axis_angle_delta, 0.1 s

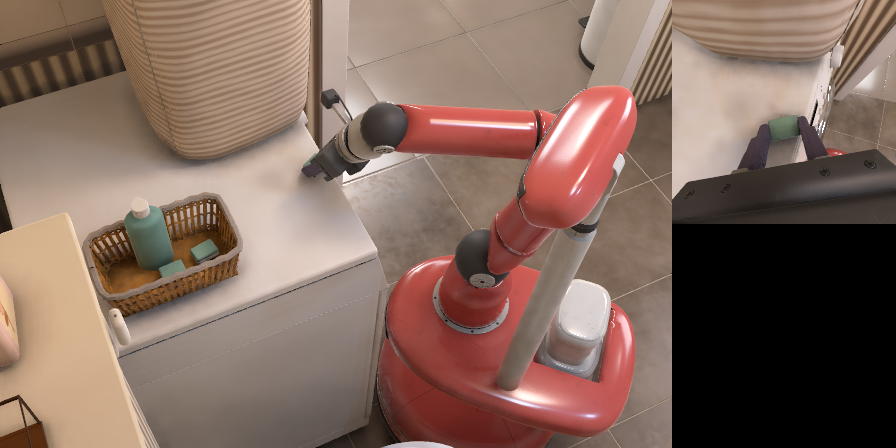R 392 72 871, 57 -16 -81, -27 -96 0, 40. Camera 62 920 1973, 19 -54 -82, -94 -35 2

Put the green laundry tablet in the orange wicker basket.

position: 0.0 0.1 0.0; rotation: -1.00 -0.03 0.00 0.1; gripper: 0.0
